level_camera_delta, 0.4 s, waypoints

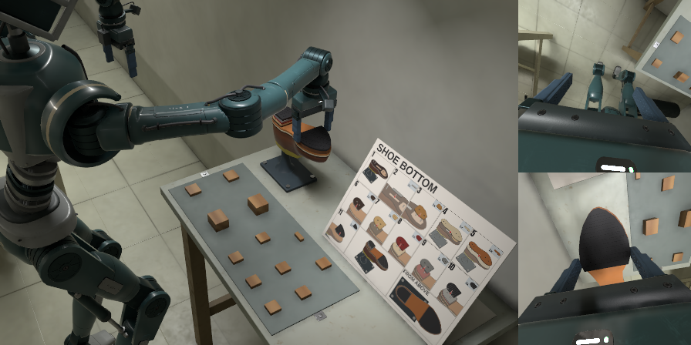R 138 861 1231, 1 100 1, -86 1 -51, 88. L -391 762 1417, 0 100 0, 68 0 -73, 110. Base. Camera 1077, 0 63 78, 100 0 0

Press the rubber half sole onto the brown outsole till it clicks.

R500511501500500500489 L500500500 B500500500
